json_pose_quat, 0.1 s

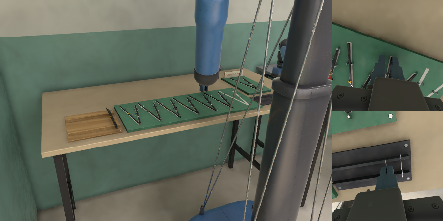R 325 -356 31, 0 0 -100, 1 -100 0, 0. L 485 -8 29, 1 0 -100, 17 -99 0, 13. Base. Camera -701 673 547, 84 -33 -43, -37 -93 0
{"right": {"position": [0.325, -0.356, 0.031], "rotation": [0.001, 1.000, 0.004, 0.001], "gripper": 0.000}, "left": {"position": [0.485, -0.008, 0.029], "rotation": [0.001, 0.996, 0.084, 0.003], "gripper": 0.013}, "base": [0.000, 0.000, 0.000]}

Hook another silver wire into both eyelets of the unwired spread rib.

{"right": {"position": [0.327, -0.337, 0.042], "rotation": [0.001, 1.000, 0.022, 0.001]}, "left": {"position": [0.485, 0.023, 0.041], "rotation": [0.001, 0.997, 0.080, 0.003]}}
